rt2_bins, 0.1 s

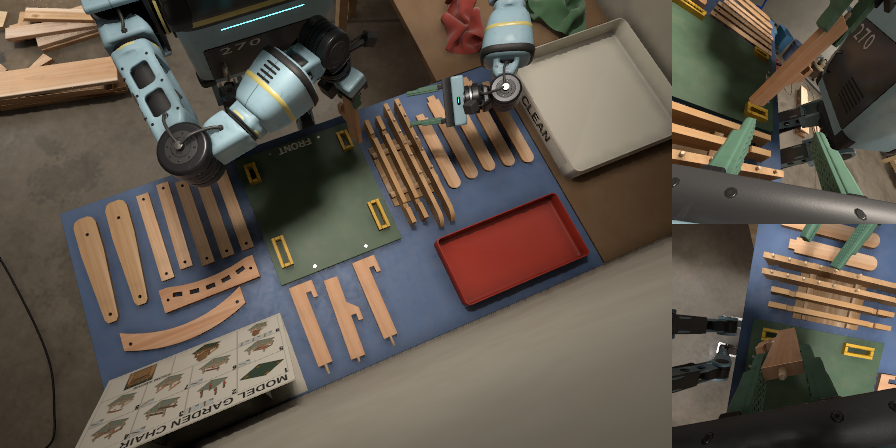R 294 132 245, 4 28 -96, 90 40 15, 35. L 334 291 165, -36 -87 -35, -87 17 46, 60. Base. Camera 782 -126 1112, -25 13 -96, 38 93 3

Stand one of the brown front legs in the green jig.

0 126 129 125 123 135 106 255 128 128 128 128 128 128 116 128 128 128
